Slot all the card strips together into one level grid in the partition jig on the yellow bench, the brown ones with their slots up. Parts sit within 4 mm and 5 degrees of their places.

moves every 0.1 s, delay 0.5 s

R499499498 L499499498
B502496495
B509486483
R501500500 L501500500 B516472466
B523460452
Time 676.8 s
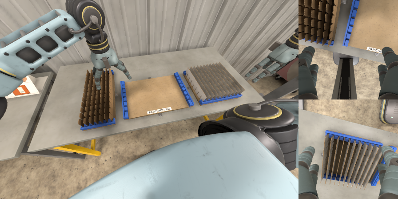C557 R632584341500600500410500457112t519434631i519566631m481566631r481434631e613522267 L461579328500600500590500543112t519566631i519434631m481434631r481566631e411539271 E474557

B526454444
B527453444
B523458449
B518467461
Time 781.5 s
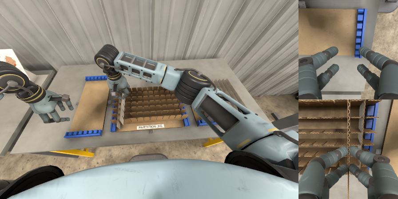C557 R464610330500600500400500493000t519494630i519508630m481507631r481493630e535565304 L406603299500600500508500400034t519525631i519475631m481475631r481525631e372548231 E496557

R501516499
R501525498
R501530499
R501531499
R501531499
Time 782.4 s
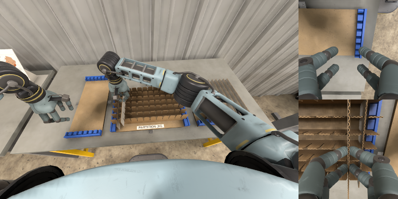C557 R463618330500600500400500492000t519494630i519508630m481507630r481494630e535568302 L406603299500600500508500400034t519525631i519475631m481475631r481525631e372548231 E496557

hold
hold
hold
hold
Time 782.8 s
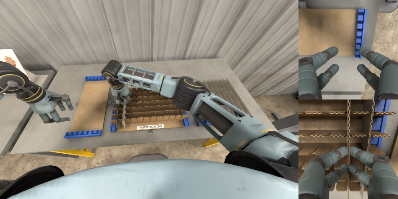C557 R463627330500600499400500492000t519494630i519508630m481507631r481493630e534571301 L406603299500600500508500400034t519525631i519475631m481475631r481525631e372548230 E496557

R501501498t500506497i500491496m500491496r500509496
R501500498t499500500i500501500m500501500r500501500
Rt500498500i500502500m500502500r500498500
Rt500496500i500504500m500504500r500496500
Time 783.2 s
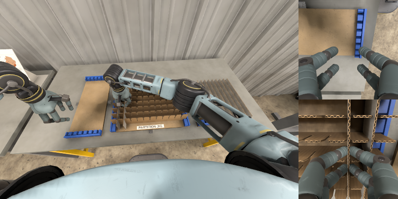C557 R463630330500600500400500492000t518494630i519508630m481507630r481494630e534573301 L406603299500600500508500400034t519525631i519475631m481475631r481525631e372548231 E496557

Rt501492500i500506500m500506500r500493500
Rt500492500i500507500m500507500r500492500
Rt500495500i500504500m500505500r500495500
Rm500502500
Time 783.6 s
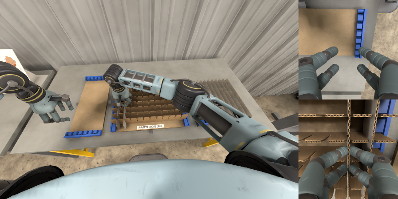C557 R463630330500600500400500492000t518494630i519508630m481508631r481493630e534573301 L406603299500600500508500400034t519525631i519475631m481475631r481525631e372548231 E496557

R501494499
R502488499i500500501r500500501
R503479499t500500501
R508474500
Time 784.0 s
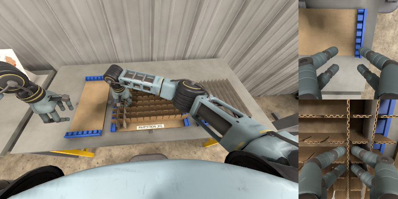C557 R463631330500600500400500492011t519487631i519514630m481513631r481487630e534573300 L406603299500600500508500400034t519525631i519475631m481475631r481525631e372548231 E496557

R519474500
R532478502
R547486503
R557493504t500501499i500499499m500499500r500501499
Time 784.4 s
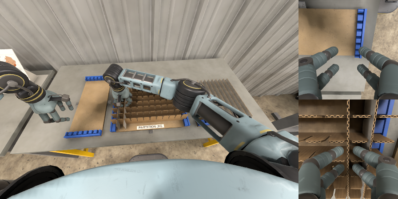C557 R463629330500600500400500492015t518485631i519516631m481515631r481485630e534572301 L406603299500600500508500400034t519525631i519475631m481475631r481525631e372548231 E496557

R564498504t500505499i500493498m500495499r500507498
R566499504t500503500i500497500m500497500r500503500
R567500504t500504499i500493498m500494498r500506498
R568500503t500499500i500501500m500501500r500499500
